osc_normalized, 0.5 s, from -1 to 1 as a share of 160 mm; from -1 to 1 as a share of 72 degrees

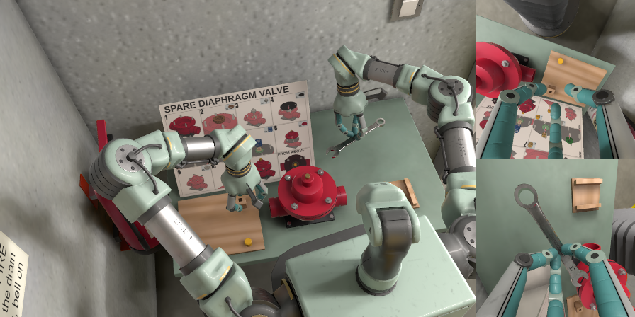R 548 -233 147, -28 -6 -96, -68 72 15, 4, tips 0 -5 145, 16 10 147, -6 3 146. L 404 142 217, 0 0 -100, -63 77 0, 34, tips 0 25 147, 22 -12 146, -21 -12 147. Camera -220 238 1307, 57 -9 -82, -29 -95 -10

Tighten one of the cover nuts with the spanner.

[-0.006, 0.064, -0.019, -0.004, 0.004, 0.071, 0.44, 0.000, 0.000, 0.000, 0.000, 0.000, 0.000, 0.000, 0.000, 0.000, 0.002, 0.004, -0.001, 0.000, 0.000, 0.000, 0.52, 0.000, 0.000, 0.000, 0.000, 0.000, 0.000, 0.000, 0.000, 0.000]
